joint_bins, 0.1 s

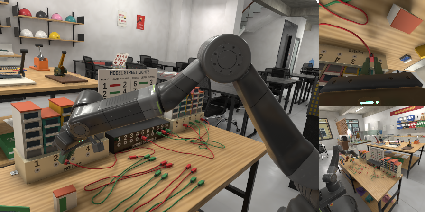R joints -41 53 59 -20 43 33, 689 400 99, 49 11 -87, -33 94 -6, 12. Torso joints 323. Base. Camera 49 663 466, 66 -71 -26, -71 -70 8

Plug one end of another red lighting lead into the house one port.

124 139 112 124 139 149 0 128 128 128 128
